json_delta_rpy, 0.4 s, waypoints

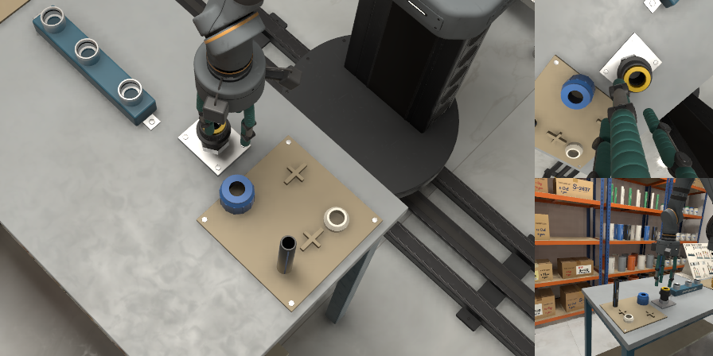R 464 7 122, 0 0 -100, -7 -100 -1, 54. Camera 882 445 1404, -28 -24 -93, -70 71 3

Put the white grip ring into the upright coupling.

{"arm": {"position": {"x": -27.1, "y": 156.0, "z": -28.3}, "rotation": {"roll": -0.1, "pitch": 0.5, "yaw": -13.2}}}
